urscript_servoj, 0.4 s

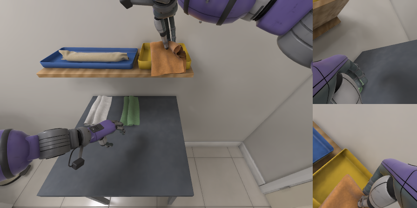R joints 131 16 -84 80 58 -93 57, 624 -35 410, 12 -23 -97, 99 0 12, 0, tips 14 39 126, 17 52 126, 4 50 126, -13 47 122. L joints 84 73 -94 124 23 -21 47, 433 172 88, 20 -17 -97, -74 62 -26, 51, tips 15 -14 124, 21 -79 125, 4 -79 125, -12 -80 122. Torso joints 434. Base. Head 0 45. Camera 167 0 559, 71 0 -70, 0 -100 0
servoj([2.2814, 0.2797, -1.4605, 1.4050, 1.0087, -1.6160, 0.9889]) # right
rq_move(255) # right
set_thumb([0.014, 0.039, 0.126]) # right
set_index([0.017, 0.052, 0.126]) # right
set_middle([0.004, 0.050, 0.126]) # right
set_ring([-0.013, 0.047, 0.122]) # right
servoj([1.4587, 1.2808, -1.6376, 2.1590, 0.4073, -0.3640, 0.8153]) # left
rq_move(121) # left
set_thumb([0.015, -0.014, 0.124]) # left
set_index([0.021, -0.079, 0.125]) # left
set_middle([0.004, -0.079, 0.125]) # left
set_ring([-0.012, -0.080, 0.122]) # left
set_torso([0.434])
set_base([0.000, 0.000, 0.0000])
set_head([-0.0008, 0.7802])

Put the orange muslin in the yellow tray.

servoj([2.2541, 0.2046, -1.4609, 1.1903, 1.0116, -1.5465, 0.8694]) # right
set_thumb([0.018, 0.067, 0.114]) # right
set_index([0.020, 0.034, 0.119]) # right
set_middle([0.005, 0.042, 0.122]) # right
set_ring([-0.013, 0.048, 0.121]) # right
servoj([1.4586, 1.2808, -1.6377, 2.1587, 0.4075, -0.3632, 0.8153]) # left
rq_move(120) # left
